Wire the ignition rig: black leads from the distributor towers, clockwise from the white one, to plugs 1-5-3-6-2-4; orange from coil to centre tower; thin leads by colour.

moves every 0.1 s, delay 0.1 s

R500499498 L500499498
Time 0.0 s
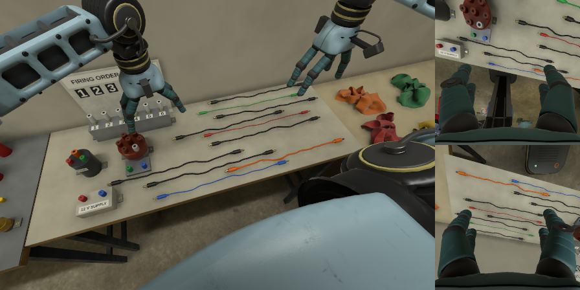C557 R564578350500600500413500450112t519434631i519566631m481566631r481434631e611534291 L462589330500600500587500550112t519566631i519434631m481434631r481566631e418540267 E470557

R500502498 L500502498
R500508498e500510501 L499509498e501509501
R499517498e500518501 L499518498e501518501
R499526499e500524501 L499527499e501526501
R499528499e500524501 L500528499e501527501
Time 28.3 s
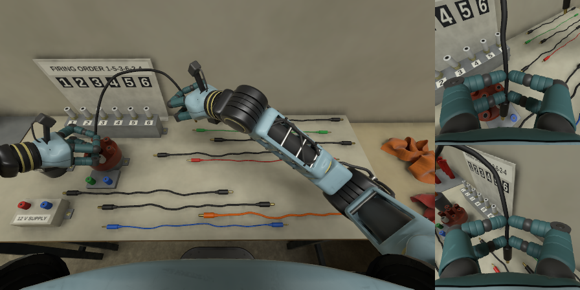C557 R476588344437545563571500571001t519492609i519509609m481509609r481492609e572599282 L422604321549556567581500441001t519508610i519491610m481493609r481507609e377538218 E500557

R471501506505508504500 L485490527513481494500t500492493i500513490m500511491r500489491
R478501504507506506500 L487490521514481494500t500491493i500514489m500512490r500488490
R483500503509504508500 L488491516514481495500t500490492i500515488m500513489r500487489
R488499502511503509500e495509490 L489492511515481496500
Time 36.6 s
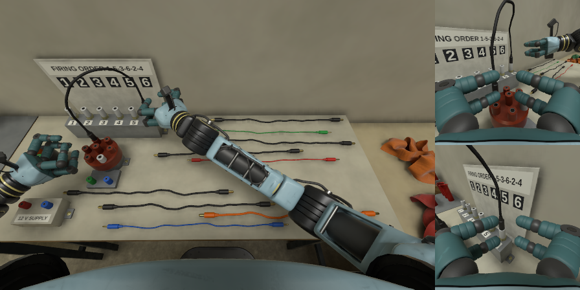C557 R457599351434520572574500567022t519481609i519519609m481518609r481481609e558606274 L407604318564496577577501436021t519519609i519482609m481481609r481519609e375547227 E500557

R564506490486500487500e551487508 L567509505484503514500
R562506491486499487500e550484506 L568510509483503515500
R560505492487498488500e548482504 L566509513483504515500
R557505493487497488500e545480502 L564508515483505516500
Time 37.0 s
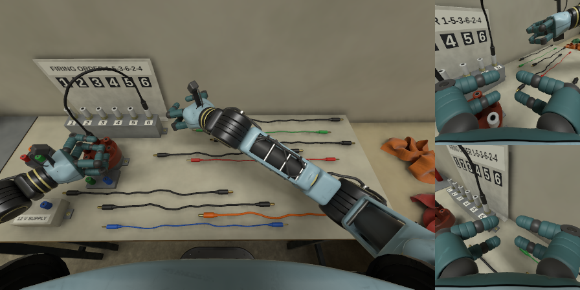C557 R477601348440542568575500566022t519481609i519519609m481518609r481481609e575603277 L428608319565518574575501434021t519519609i519482609m481481609r481519609e374546225 E500557

R546504495490497491500e535483501 L551505513486505513500
R531502497493498494500 L535502510491503509500
R519501498496498496500 L521501506495502506500
R513500498 L514500505496501504500
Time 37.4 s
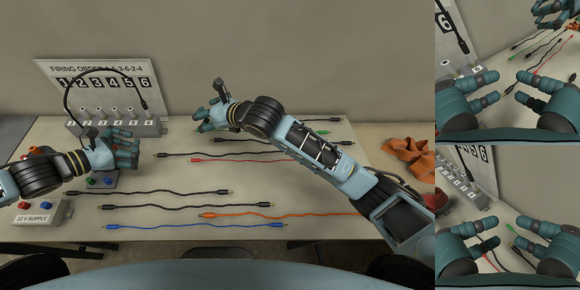C557 R494604346443556560573500568022t519481609i519519609m481518609r481481609e588597277 L446610324564540565571500430021t519519609i519482609m481481609r481519609e373549234 E500557

R511500498498499498500e505497499 L513500504497501504500e500499518
R512500498498499498500e508495500 L514500505497501504500e501499518
R512500498498499498500e506496500 L515500505497502503500e501503517
R512500499498499498500e508494500 L515500506497501503500
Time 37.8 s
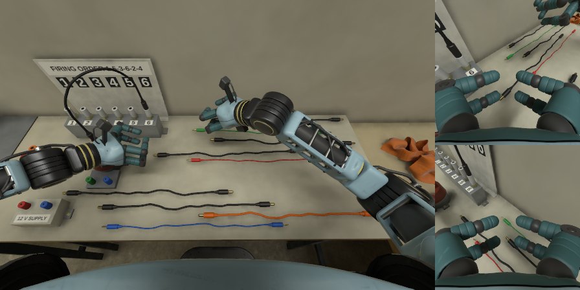C557 R498604345444560558572500569022t519481609i519519609m481518609r481481609e591596276 L451611326563546563570501429021t519519609i519482609m481481609r481519609e374549239 E500557

R512501498498499498500e508494500 L514500505497501503500
R518501497496498497500 L519500509494502506500e506553502
R530502496494497494500 L532501516490504510500e519587513
R540502497493496492500 L545501523487506513500
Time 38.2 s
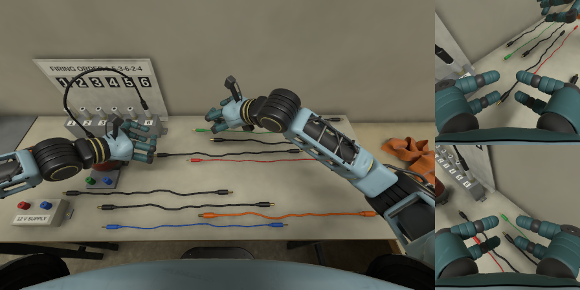C557 R502604345445563555571500571022t519481609i519519609m481518609r481481609e594594276 L456611328561552560569501428021t519519609i519482609m481481609r481519609e374556242 E500557

R545503497492495491500 L554500528486508516500
R546504498492494491500 L557499529486509517500
R547504498492493491500 L556499529486510518500
R549505497492492491500 L554500527487510518500
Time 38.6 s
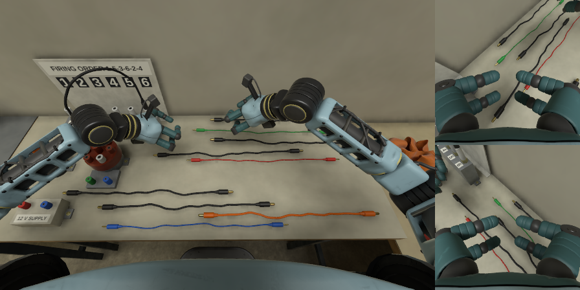C557 R516606344449572547567499574022t519481609i519519609m481518609r481481609e603588274 L472613337555570545563500423021t519519609i519482609m481481609r481519609e389587258 E500557

R552506497491491490500 L553501524488511518500
R556508497491490489500 L552503521489512518500
R560510498491488488500 L550506518490512518500
R563513498492487487500 L548509513492513517500
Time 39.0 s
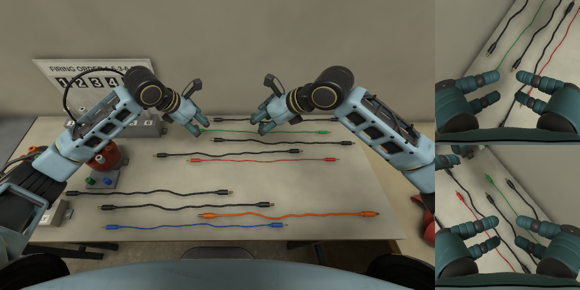C557 R534608343454582534559500581022t519481609i519519609m481518609r481481609e610581270 L490614346544586527552500415021t519519609i519482609m481481609r481519609e411589282 E500557

R564515499492486487500 L544511508494513515500
R564516500493485486500 L540513502495514512500
R564517500493484486500 L535514498496514510500
R563518500494484486500 L532516495497514509500
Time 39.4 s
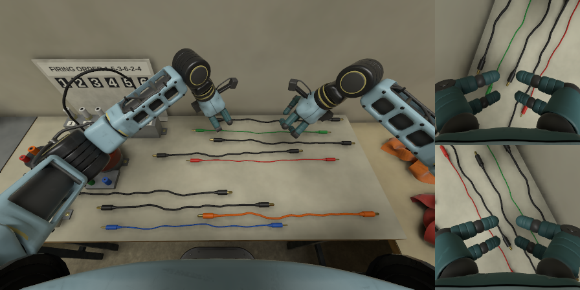C557 R555613342462591519545500589022t519481609i519519609m481518609r481481609e615576266 L505618349529595512538500407021t519519609i519482609m481481609r481519609e431583295 E500557

R563519500495484486500 L528517493498514509500
R563520500496484485500 L525518491499514509500
R563521500497483485500 L522518490499515509500
R560522498497484485500 L514519490499515509500
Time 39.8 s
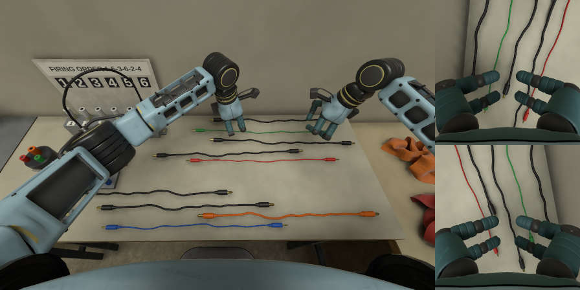C557 R578620342474596507527500596022t519481609i519519609m481518609r481481609e616573266 L515624348520598504522500402021t519519609i519482609m481481609r481519609e445580297 E500557

R554522496498485486500 L504521490499515509500
R545521496499487487500 L492519492499513510500
R535521497499490488500 L483515496500511510500
R524517499500494489500 L480509499500507508500
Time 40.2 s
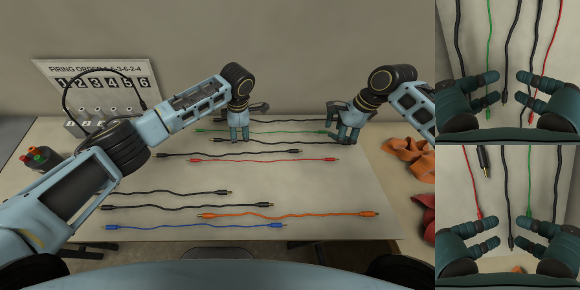C557 R598628342489599501509500600022t519481609i519519609m481518609r481481609e617572265 L518631345509600500504500400021t519519609i519482609m481481609r481519609e452578297 E500557

R515513500500497491500 L483504502500504506500
R507507501 L489501503
R503503500 L494499502500500502500
hold
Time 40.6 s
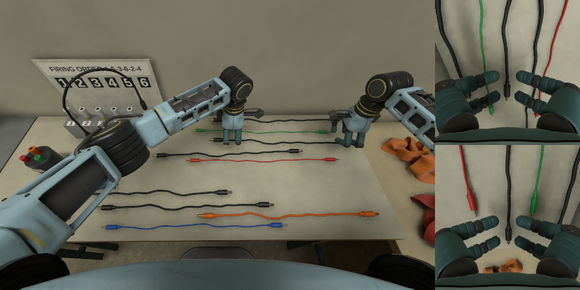C557 R605633342499600500503500600022t519481609i519519609m481518609r481481609e616573266 L513634345501600500497500400021t519519609i519482609m481481609r481519609e452578297 E500557

hold
hold
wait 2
R498499499 L498499498
R497498499 L497499498
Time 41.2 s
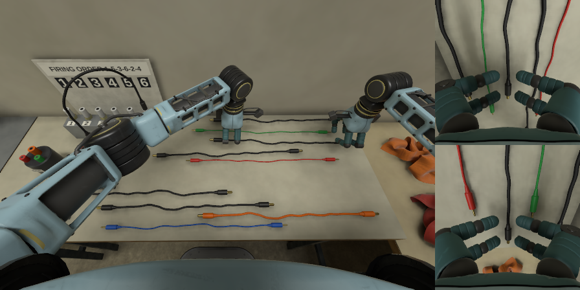C557 R605633342500600500503500600022t519481609i519519609m481518609r481481609e616573266 L512633346500600500498500400021t519519609i519482609m481481609r481519609e452578297 E500557

hold
hold
hold
hold
